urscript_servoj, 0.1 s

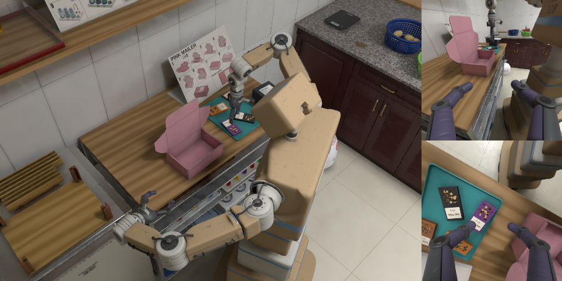R joints 121 48 -121 117 -73 14 64, 349 -330 127, 0 1 -100, -3 100 1, 58, tips 0 -38 146, 0 37 146. L joints 82 53 -95 68 -51 70 117, 421 244 167, -10 -95 -31, -99 10 0, 70, tips 0 44 146, 0 -43 147. Torso joints 521. Base. Camera -117 959 1484, 28 -60 -75, -91 -42 0
servoj([2.1173, 0.8447, -2.1194, 2.0464, -1.2825, 0.2453, 1.1106]) # right
rq_move(138) # right
set_thumb([0.000, -0.038, 0.146]) # right
set_index([0.000, 0.037, 0.146]) # right
servoj([1.4304, 0.9306, -1.6608, 1.1867, -0.8922, 1.2174, 2.0372]) # left
rq_move(113) # left
set_thumb([0.000, 0.044, 0.146]) # left
set_index([0.000, -0.043, 0.147]) # left
set_torso([0.521])
set_base([0.000, 0.000, 0.0000])

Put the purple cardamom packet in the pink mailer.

servoj([2.1089, 0.8575, -2.1194, 2.0671, -1.2753, 0.2018, 1.1679]) # right
rq_move(135) # right
set_thumb([0.000, -0.039, 0.146]) # right
set_index([0.000, 0.038, 0.146]) # right
set_thumb([0.000, 0.043, 0.147]) # left
set_base([0.000, 0.000, 0.0006])
